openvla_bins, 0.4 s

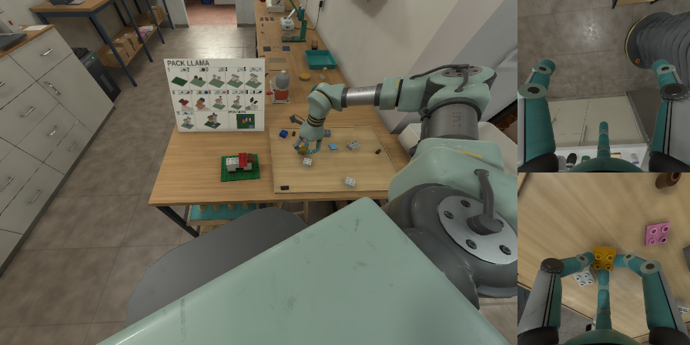R 199 -96 735, 0 56 83, 95 -27 18, 23, tips 0 -24 146, 17 14 146, -10 6 142. L -521 179 204, 0 56 83, 89 -38 25, 142, tips 0 82 147, 71 -41 147, -71 -41 147. Base. Head -27 56. Camera 1437, 0 -56 -83

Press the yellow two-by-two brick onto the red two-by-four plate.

95 124 109 128 168 189 15 128 127 128 130 128 129 127 129 128 128 128 128 128 128 128 255 128 128 128 128 128 128 128 128 128 128 128 128 128 128
